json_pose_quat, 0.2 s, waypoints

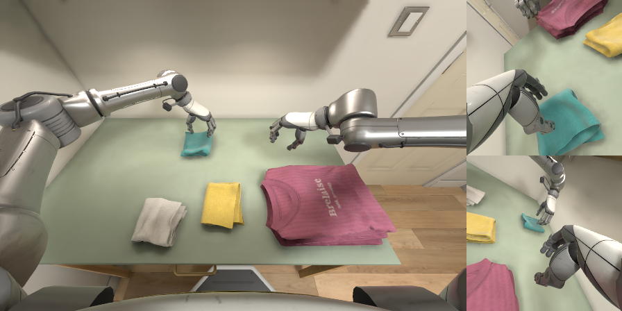R 547 -174 918, 10 14 -98, 56 81 18, 45, tips 14 20 134, 24 82 135, 6 82 135, -11 83 132. L 686 146 845, 0 15 -99, -2 99 15, 58, tips 13 -14 134, 25 -88 136, 7 -88 135, -11 -88 132. Base. Head 0 49. Camera 134 -1 1325, 66 0 -76, 0 -100 0
{"right": {"position": [0.547, -0.174, 0.918], "rotation": [0.028, 0.299, 0.950, 0.083], "gripper": 0.045, "thumb": [0.014, 0.020, 0.134], "index": [0.024, 0.082, 0.135], "middle": [0.006, 0.082, 0.135], "ring": [-0.011, 0.083, 0.132]}, "left": {"position": [0.686, 0.146, 0.845], "rotation": [0.002, 0.011, -0.997, -0.077], "gripper": 0.058, "thumb": [0.013, -0.014, 0.134], "index": [0.025, -0.088, 0.136], "middle": [0.007, -0.088, 0.135], "ring": [-0.011, -0.088, 0.132]}, "base": [0.000, 0.000, 0.000], "head": [0.000, 0.852]}

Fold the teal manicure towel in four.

{"right": {"thumb": [0.013, 0.020, 0.134], "index": [0.025, 0.082, 0.135]}, "left": {"position": [0.687, 0.119, 0.819], "rotation": [0.002, 0.011, -0.997, -0.073], "ring": [-0.011, -0.087, 0.132]}, "head": [-0.003, 0.851]}
